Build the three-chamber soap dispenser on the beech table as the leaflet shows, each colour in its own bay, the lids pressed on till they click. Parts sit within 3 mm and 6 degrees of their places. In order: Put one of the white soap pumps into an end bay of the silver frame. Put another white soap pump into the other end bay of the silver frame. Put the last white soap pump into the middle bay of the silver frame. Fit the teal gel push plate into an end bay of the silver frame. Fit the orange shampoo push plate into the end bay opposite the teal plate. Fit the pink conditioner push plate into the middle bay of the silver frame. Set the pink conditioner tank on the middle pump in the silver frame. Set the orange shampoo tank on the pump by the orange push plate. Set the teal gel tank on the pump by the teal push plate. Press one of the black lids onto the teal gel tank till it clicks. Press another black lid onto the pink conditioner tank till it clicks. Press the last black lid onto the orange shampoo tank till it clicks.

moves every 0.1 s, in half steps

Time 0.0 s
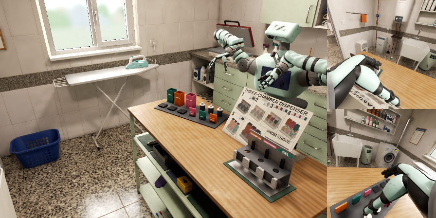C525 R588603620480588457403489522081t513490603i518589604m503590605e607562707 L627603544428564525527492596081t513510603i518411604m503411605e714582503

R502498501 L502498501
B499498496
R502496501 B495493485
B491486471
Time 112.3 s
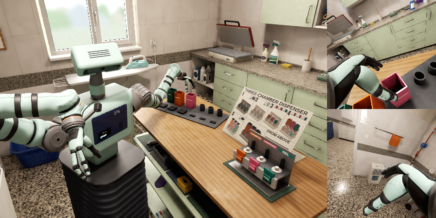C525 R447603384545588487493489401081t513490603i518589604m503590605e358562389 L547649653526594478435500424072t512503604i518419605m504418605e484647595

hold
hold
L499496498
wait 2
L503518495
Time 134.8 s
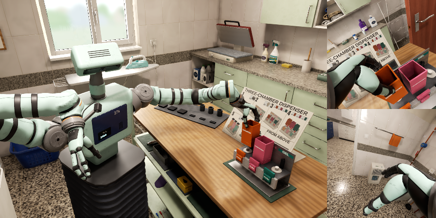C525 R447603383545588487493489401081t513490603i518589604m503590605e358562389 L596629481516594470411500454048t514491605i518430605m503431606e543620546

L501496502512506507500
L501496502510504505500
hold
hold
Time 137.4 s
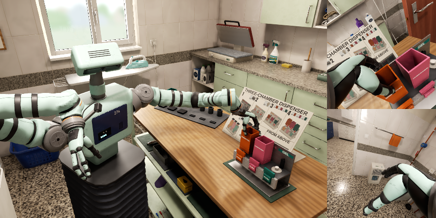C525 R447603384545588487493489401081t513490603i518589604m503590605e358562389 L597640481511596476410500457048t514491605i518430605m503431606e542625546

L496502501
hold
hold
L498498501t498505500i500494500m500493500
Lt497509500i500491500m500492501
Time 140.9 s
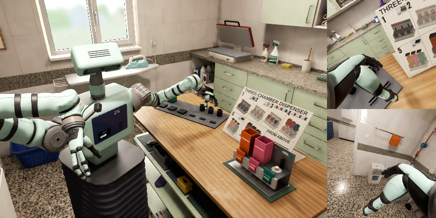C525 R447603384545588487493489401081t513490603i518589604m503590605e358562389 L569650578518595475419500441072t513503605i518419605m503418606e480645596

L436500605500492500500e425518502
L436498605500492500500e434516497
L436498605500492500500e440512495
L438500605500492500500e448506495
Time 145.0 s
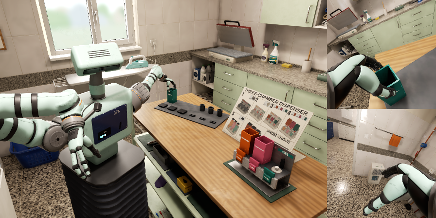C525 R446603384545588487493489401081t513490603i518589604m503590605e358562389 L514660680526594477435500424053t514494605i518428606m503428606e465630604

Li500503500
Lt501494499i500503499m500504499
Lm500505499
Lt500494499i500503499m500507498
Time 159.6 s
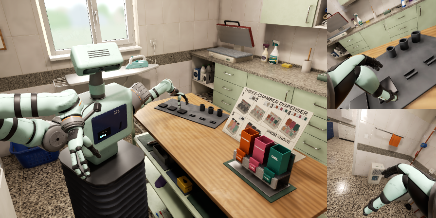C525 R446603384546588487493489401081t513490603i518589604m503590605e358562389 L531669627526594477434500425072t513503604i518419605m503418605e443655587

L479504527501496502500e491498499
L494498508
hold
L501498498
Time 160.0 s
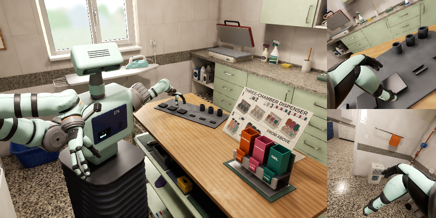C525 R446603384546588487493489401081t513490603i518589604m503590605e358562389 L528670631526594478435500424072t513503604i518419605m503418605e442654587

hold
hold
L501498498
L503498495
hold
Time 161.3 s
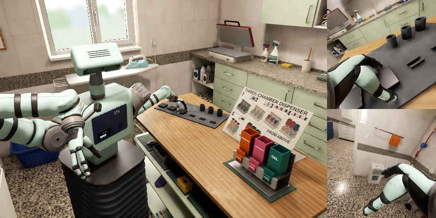C525 R446603384545588487493489401081t513490603i518589604m503590605e358562389 L530682629526594478435500424072t513503604i518419605m503418605e444660583

L498498499500500500500
hold
Lt500496500i500503500m500503500
Lt500493500i500505500m500505500
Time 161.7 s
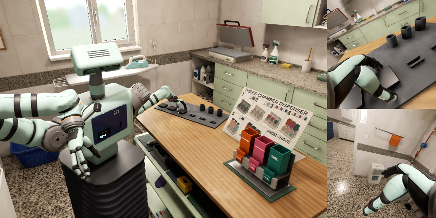C525 R446603384546588487493489401081t513490603i518589604m503590605e358562389 L530682629526594478435500424071t513502604i518420605m503419605e444660583

Lm500505500
Lt500494500i500505500m500505500
Lt500494500i500505500m500505500
Lt500494500i500505500m500505500
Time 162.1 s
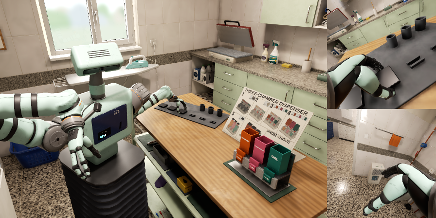C525 R446603384545588487493489401081t513490603i518589604m503590605e358562389 L530682629526594478435500424054t513493604i518427605m503426605e444660583

Lt500495500i500505500m500505500
Lt500495500i500505500m500505500
Lt500500501i500499500m500505500
Lt500492500i500504500m500502500
Lt501475496i500515499m500506499
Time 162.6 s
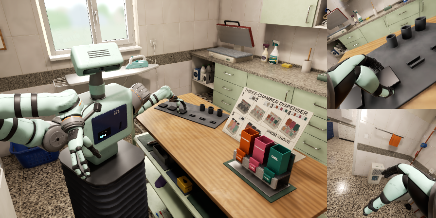C525 R446603384546588487493489401081t513490603i518589604m503590605e358562389 L530681629526594478435500424050t513492605i518429605m503430606e444660583

Lt503461488i499525495m500512497
Lt504459485i499527493m500514496
Lt504459485i499529493m501517496
hold
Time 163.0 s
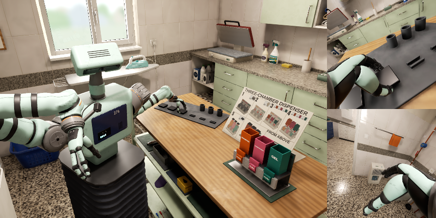C525 R446603384545588487493489401081t513490603i518589604m503590605e358562389 L530681629526594478435500424046t513488605i517431605m503430605e444660583

hold
Lm500516496
L502492499
L503470497e502494508
L509450487
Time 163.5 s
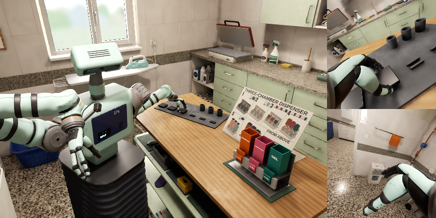C525 R446603384545588487493489401081t513490603i518589604m503590605e358562389 L531679629526594478435500424046t513488605i517431605m503430605e444660583

L534460454500502500500
L562480423500506500500
L573490409500506500500e545518497
L575492404500506500500e553522494
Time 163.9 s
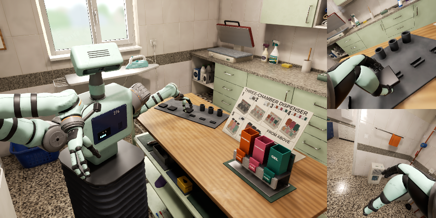C525 R446603384546588487493489401081t513490603i518589604m503590605e358562389 L542673614525594478433500426046t513488605i517431605m503430605e450660585

L573492404500506500500e558518497
L571488405498506501500e564514497
L571482405498508499500
L571480405499508498500
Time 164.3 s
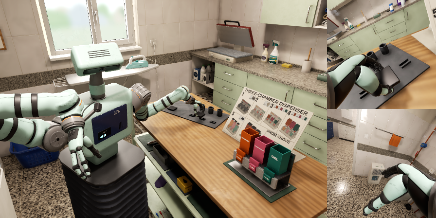C525 R447603384545588487493489401081t513490603i518589604m503590605e358562389 L558672593524594476429500429046t513488605i517431605m503430605e464663584

L570478406500506500500
L567472404500506500500
L567468404500506500500e593498482
L565464405500506500500e595494475
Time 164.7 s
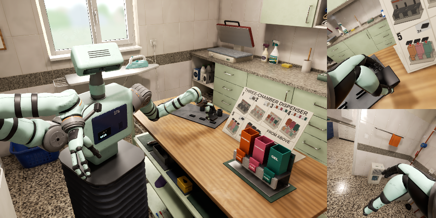C525 R447603384545588487493489401081t513490603i518589604m503590605e358562389 L574667572523594475426500432046t513488605i517431605m503430605e484663582

L563462405499508498500
L563462405498508499500
L561462404498506501500
L558460403500506500500
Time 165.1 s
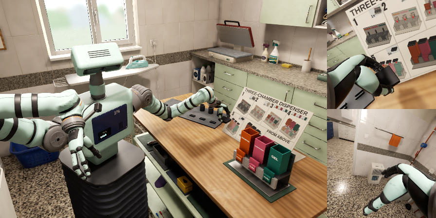C525 R447603384545588487493489401081t513490603i518589604m503590605e358562389 L588659550521594474423500436046t513488605i517431605m503430605e505659574

L554456402499506498500
L549454401499506498500
L547454400499508498500
L542452397498508499500
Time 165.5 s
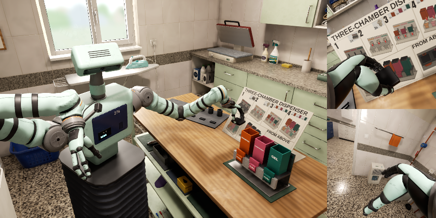C525 R447603384545588487493489401081t513490603i518589604m503590605e358562390 L600650528520594474420500440046t513488605i517431605m503430605e523652561

L538452398498508499500
L536450397499508498500
L535450395499506498500
L534450393498506499500
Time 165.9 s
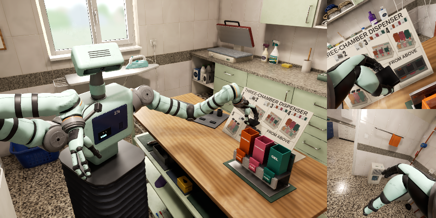C525 R447603384545588487493489401081t513490603i518589604m503590605e358562390 L609640505519594473418501443046t513488605i517431605m503430605e536643543

L532450394498508499500
L530452393498508499500
L525458390498508499500
L516466387499508498500
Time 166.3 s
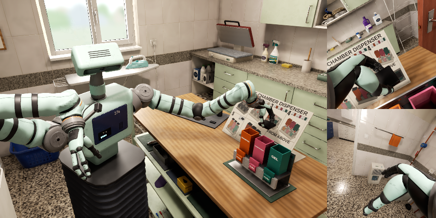C525 R447603384545588487493489401081t513490603i518589604m503590605e358562390 L616631485518594472415500447046t513488605i517431605m503430605e543631523

L504478384499508498500
L495486380498508499500
L489494380498508499500
L485504390498508499500
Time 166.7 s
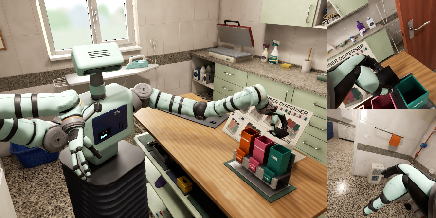C525 R447603383545588487493489401081t513490603i518589604m503590605e358562390 L617627459516594471413500451046t513488605i517431605m503430605e542621504

L486526427499506498500
L490540467
L496530493
L498510501498502501500
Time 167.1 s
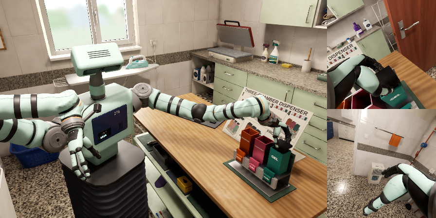C525 R447603383545588487493489401081t513490603i518589604m503590605e357562389 L615633445516594471411501454046t513488605i517431605m503430605e540622499

hold
hold
hold
hold
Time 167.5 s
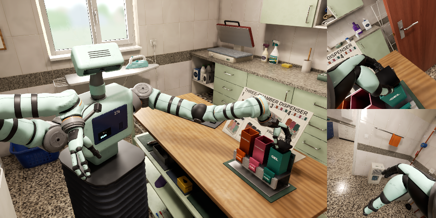C525 R447603383545588487493489401081t513490603i518589604m503590605e357562389 L615633445516594470411501454046t513488605i517431605m503430605e540622499

L497498503
L495498506
hold
hold
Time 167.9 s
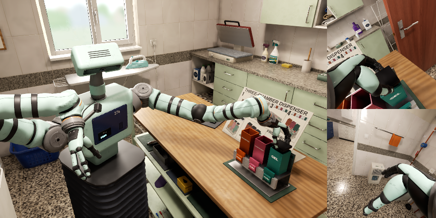C525 R447603383545588487493489401081t513490603i518589604m503590605e357562389 L615633446516594470411501454046t513488605i517431605m503430605e540622499

hold
L499500502499500498500
L499504502501500498500
L499506502
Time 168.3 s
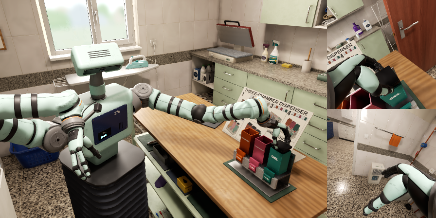C525 R447603383545588487493489401081t513490603i518589604m503590605e358562389 L615634446517594471411502454046t513488605i517431605m503430605e540623500

L497508503
L497508503
L499506502
L499504502
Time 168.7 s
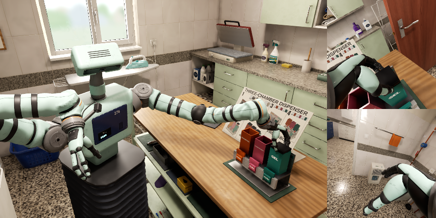C525 R447603383545588487493489401081t513490603i518589604m503590605e358562389 L615637446517594471411502454046t513488605i517431605m503430605e540624500

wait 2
Lt502459485
hold
L498504501
L498510501
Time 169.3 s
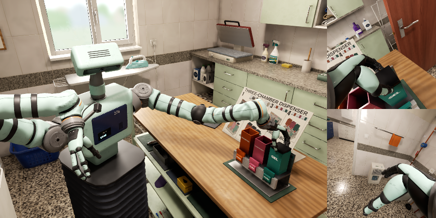C525 R447603383545588487493489401081t513490603i518589604m503590605e358562389 L615637446517594471411502454045t512488605i517431605m503430605e540625500

L499514502e502504508
L499518502
L501524502
L502526501t504459484
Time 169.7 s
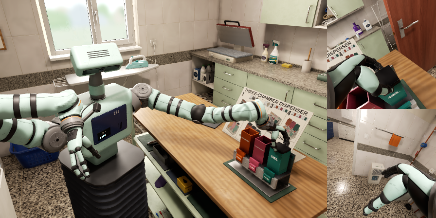C525 R446603383546588487493489401081t513490603i518589604m503590605e358562389 L615637446518594470411502454045t513488605i517430605m503430605e541625501

L502526501
hold
L502524501501500502500
hold
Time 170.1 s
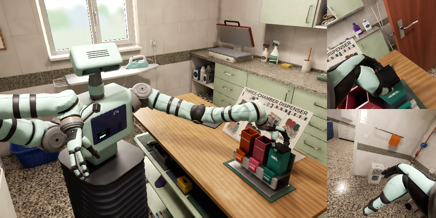C525 R446603383546588487493489401081t513490603i518589604m503590605e358562389 L615638446518594470411503455045t515487604i518430605m504430605e541625501

hold
L502512501
L502502501
L502492501
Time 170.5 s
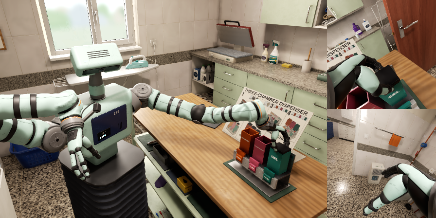C525 R446603383546588487493489401081t513490603i518589604m503590605e358563389 L615637446518594470411502455045t514488604i518430605m504430605e541625501

L501484502
hold
L495488506
hold
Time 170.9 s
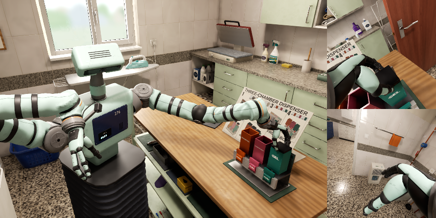C525 R447603383545588487493489401081t513490603i518589604m503590605e357563389 L615636446517594470411502455045t514488604i517430605m503430605e541624501

hold
hold
hold
hold
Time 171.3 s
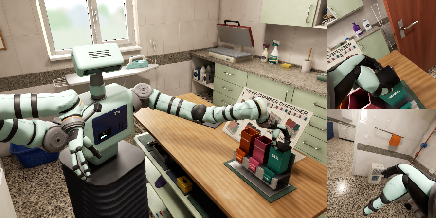C525 R447603383545588487493489401081t513490603i518589604m503590605e357563389 L615635446517594470411502455045t514488604i517430605m503430605e541624501

L499496502
hold
hold
L499504502
L499508502
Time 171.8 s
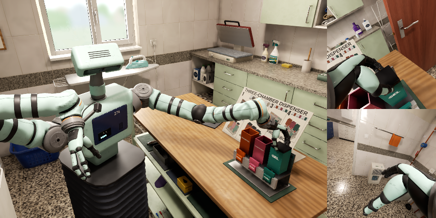C525 R447603383545588487493489401081t513490603i518589604m503590605e357563389 L615636446517594470411502455045t514488604i517430605m503430605e541624501

L499506502
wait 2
Lt502468491i500522496m501512498
Lt500489499i500508500m500504500
Lt500501500i500499500m500499500
Lt500501500m500499500
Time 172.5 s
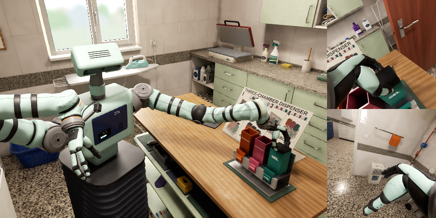C525 R447603383545588487493489401081t513490603i518589604m503590605e357563389 L615637446517594470411502455048t514490605i517429606m503429605e541624501

Lt500501500i500498500m500498500
Lt500501500i500498500m500498500
Lt500505499i500494500m500495500
Lt499511499i500491500m500491500
Lt499508500i500494500m500494500
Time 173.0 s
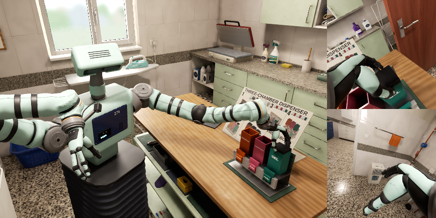C525 R447603383545588487493489401081t513490603i518589604m503590605e357563389 L615637446517594471411502455060t514496604i517422606m503423605e541625501

Lt499503501i500499500m500498500
Li501503500m500503500
Lt500498500
Li500502500
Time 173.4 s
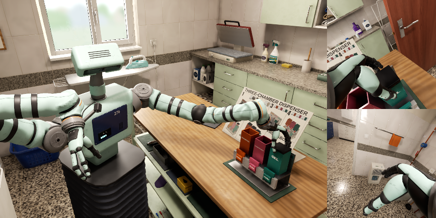C525 R447603383545588487493489401081t513490603i518589604m503590605e357563389 L615637446517594471411502455064t513499605i518422606m503423605e541625501

hold
hold
L497468509t500503500i500497500m500497500
L495444525t500505500i500495500m500495500
L490456564500496500500
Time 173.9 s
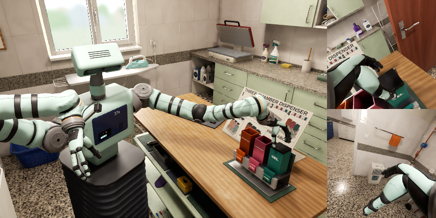C525 R447603383545588487493489401081t513490603i518589604m503590605e357563389 L615631448517594470411502455068t513501604i517420606m503421606e541623502

L487478600500494500500
L484492618500494500500e506544580
L480500621501494502500
L478506620501494502500
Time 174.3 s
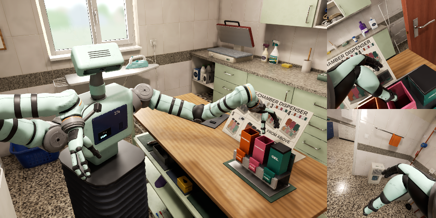C525 R447603384545588487493489401081t513490603i518589604m503590605e357562389 L612629472519594471413502451072t513503604i517418606m503419605e542632518

L473512617501492502500
L468518614501492502500
L465522611502494501500
L463524612502494501500e469542576
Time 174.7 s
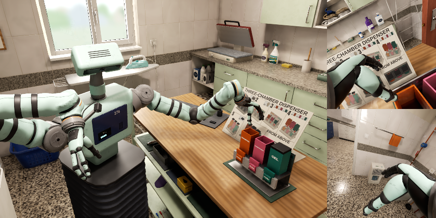C525 R447603383545588487493489401081t513490603i518589604m503590605e358562389 L606632494520594471415502447072t513503604i517418606m503419605e537644534

L461526612501492502500e463538578
L459526611501492502500
L458526609501494504500
L455526608501494504500
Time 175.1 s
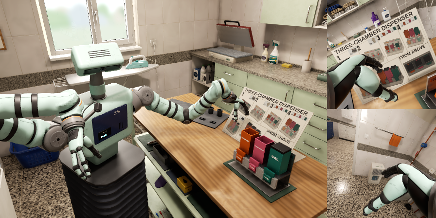C525 R447603384545588487493489401081t513490603i518589604m503590605e358562389 L597639521521594472418501443072t513503604i517418606m503419605e528652551

L454526608502494501500
L449526608502494501500
L447524606501492502500
L446524604501492502500
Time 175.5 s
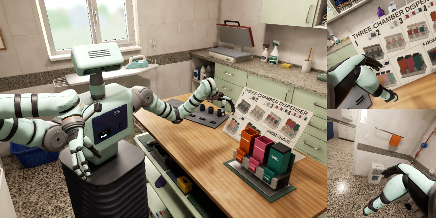C525 R447603384545588487493489401081t513490603i518589604m503590605e358562389 L588644542522594473420501440072t513503604i517418606m503419605e514659565

L445524602501494502500
L441524602501494502500
L439524602501494502500e426526525
L436524599500494500500e428526518
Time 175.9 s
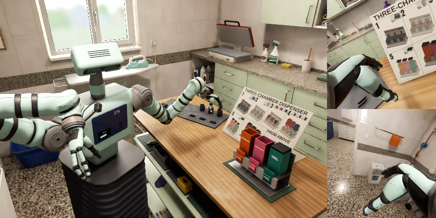C525 R447603384545588487493489401081t513490603i518589604m503590605e358562389 L574650567523594474423501436072t513503604i517418606m503419605e498665573

L433524596500494500500e426522516
L429522595501494502500e427516514
L427522596502492501500e430512509
L426522592502492501500e431512506
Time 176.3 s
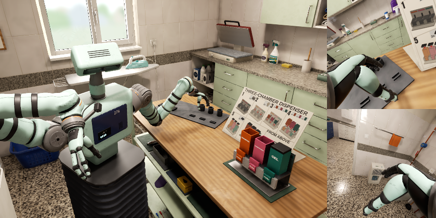C525 R447603384545588487493489401081t513490603i518589604m503590605e358562389 L561655586524594474426501433072t513503604i517418606m503419605e481669576

L425522590501494502500e437508505
L424522588501494502500e442506501
L424522588500494500500e448504501
L424520588500494500500e452500502
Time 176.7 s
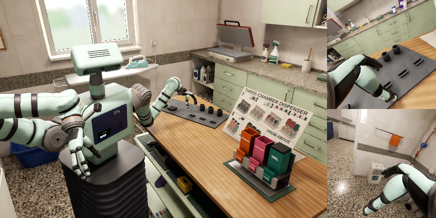C525 R446603384545588487493489401081t513490603i518589604m503590605e358562389 L542661608525594476429500429072t513503604i517418606m503419605e468670576

L424520588501494502500e459496504
L424520588501494502500e464492507
L426522587501494502500e469492507
L426522587502494501500e474488510
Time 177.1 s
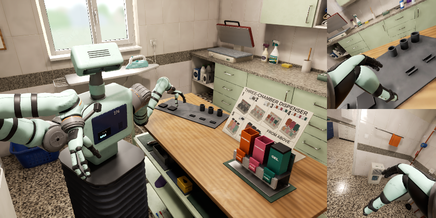C525 R446603384546588487493489401081t513490603i518589604m503590605e358562389 L525666628525594476432500426072t513503604i517418606m503419605e460669578

L428520585502494499500e477486515
L440514571e484484515
L457510551501496502500e491486513
L477504526
